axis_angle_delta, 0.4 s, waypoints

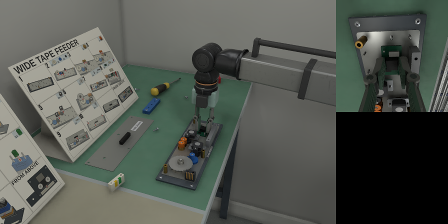R 766 -144 31, 0 0 -100, -100 1 0, 22. Base. Camera 578 673 561, 30 -81 -50, -94 -35 0

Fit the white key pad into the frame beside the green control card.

position: 0.1 0.3 1.5
